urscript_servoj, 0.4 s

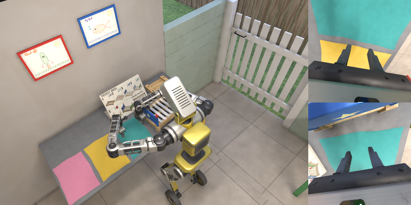R joints 98 -12 -109 64 107 -75 160, 432 122 131, -1 -1 -100, -100 -6 1, 46. L joints 94 63 -102 102 90 -82 -54, 437 321 132, -1 0 -100, -100 3 1, 45. Torso joints 401. Base. Camera -561 641 1606, 55 -37 -75, -63 -78 -7
servoj([1.7095, -0.2176, -1.9019, 1.1229, 1.8609, -1.3175, 2.7895]) # right
rq_move(149) # right
servoj([1.6467, 1.1058, -1.7800, 1.7717, 1.5768, -1.4321, -0.9370]) # left
rq_move(152) # left
set_torso([0.401])
set_base([0.000, 0.000, 0.0000])

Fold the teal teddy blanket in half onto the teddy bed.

servoj([1.6883, -0.2209, -1.9130, 1.1215, 1.8455, -1.3015, 2.7932]) # right
servoj([1.6199, 1.0998, -1.7857, 1.7667, 1.5607, -1.4055, -0.9338]) # left
set_base([0.000, 0.000, -0.0001])
